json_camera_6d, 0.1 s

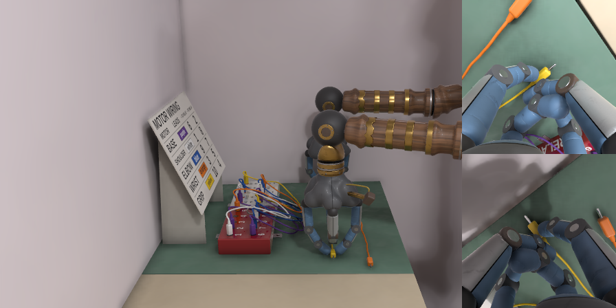R 297 85 1914, 5 84 54, 4 54 -84, 0, tips 0 18 150, 12 0 177, 0 -24 112, -16 0 179. L 235 216 1428, 6 97 25, -12 26 -96, 0, tips 0 -16 153, 14 0 179, 0 24 112, -14 0 179. Base. Camera 600, -6 -97 -25
{"right": {"position": [0.297, 0.085, 1.914], "rotation": [0.998, -0.065, 0.001, 0.036, 0.538, -0.842], "gripper": 0.000, "thumb": [0.000, 0.018, 0.150], "index": [0.012, 0.000, 0.177], "middle": [0.000, -0.024, 0.112], "ring": [-0.016, 0.000, 0.179]}, "left": {"position": [0.235, 0.216, 1.428], "rotation": [0.991, -0.032, -0.129, -0.117, 0.255, -0.960], "gripper": 0.000, "thumb": [0.000, -0.016, 0.153], "index": [0.014, 0.000, 0.179], "middle": [0.000, 0.024, 0.112], "ring": [-0.014, 0.000, 0.179]}, "base": [0.000, 0.000, 0.000]}

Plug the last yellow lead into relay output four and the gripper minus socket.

{"right": {"position": [0.297, 0.085, 1.915], "rotation": [0.998, -0.066, 0.000, 0.036, 0.538, -0.842], "gripper": 0.000, "thumb": [0.000, 0.021, 0.146], "index": [0.006, 0.000, 0.175], "middle": [0.000, -0.026, 0.113], "ring": [-0.014, 0.000, 0.179]}, "left": {"position": [0.235, 0.215, 1.428], "rotation": [0.991, -0.032, -0.129, -0.117, 0.255, -0.960], "gripper": 0.000, "thumb": [0.000, -0.020, 0.150], "index": [0.006, 0.000, 0.175], "middle": [0.000, 0.026, 0.113], "ring": [-0.006, -0.001, 0.175]}, "base": [0.000, 0.000, 0.000]}
